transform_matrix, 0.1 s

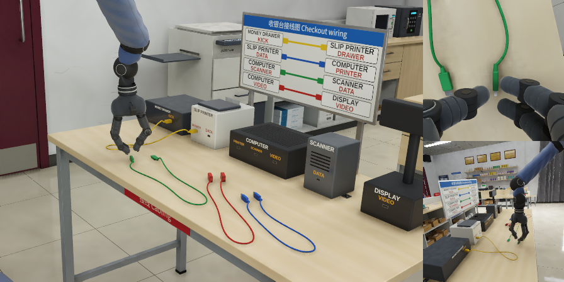R 446 -567 851, 6 -2 -100, -86 51 -6, 10, tips 0 -16 175, 15 17 178, -15 16 178. Base. Camera -625 -1896 1426, 70 64 -31, 68 -73 4
matrix: -0.512 -0.857 0.058 0.446 -0.859 0.512 -0.022 -0.567 -0.011 -0.061 -0.998 0.851; gripper: 0.010; thumb: 0.000 -0.016 0.175; index: 0.015 0.017 0.178; middle: -0.015 0.016 0.178
base: 0.000 0.000 0.000

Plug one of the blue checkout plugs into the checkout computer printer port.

matrix: -0.511 -0.850 0.128 0.453 -0.859 0.508 -0.060 -0.553 -0.014 -0.141 -0.990 0.867; gripper: 0.014; thumb: 0.000 -0.019 0.176; middle: -0.015 0.018 0.178
